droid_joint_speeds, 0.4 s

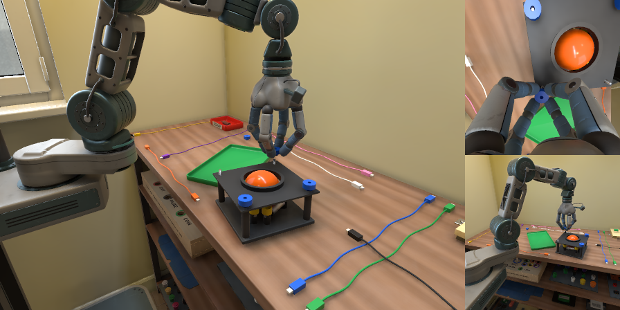R joints 37 2 16 94 0 69 -156, 492 -347 116, 0 0 -100, -45 89 0, 20, tips 0 -21 157, 18 0 157, 0 18 157, -20 0 157. Torso joints 573. Base. Camera 95 -787 345, 50 78 -38, 83 -55 -3

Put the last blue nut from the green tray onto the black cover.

[0.00, 0.00, 0.02, 0.08, 0.00, -0.10, 0.00, 0.97, 0.000, 0.000, 0.000, 0.000, 0.000, 0.000, 0.000, 0.000, 0.000, 0.000, 0.000, 0.000, 0.000, 0.000, 0.000, 0.000]
